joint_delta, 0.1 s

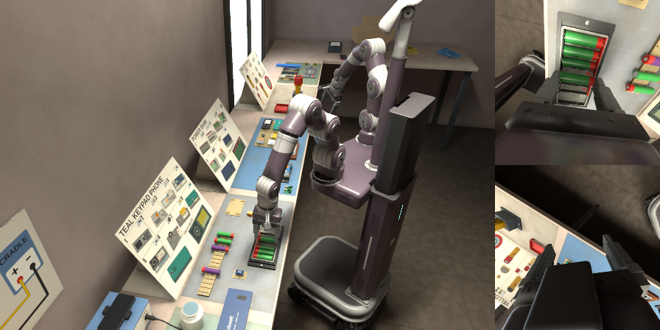R joints 29 -2 27 114 0 18 88, 401 -375 946, 36 -19 -91, -82 41 -40, 94. L joints 88 23 14 111 2 32 -151, 76 548 860, 2 0 -100, 88 48 1, 64. Torso joints 618. Base. Camera -509 1263 1795, 57 -60 -56, -74 -67 -2

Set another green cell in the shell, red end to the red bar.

L511497510510545469450490 B500500500
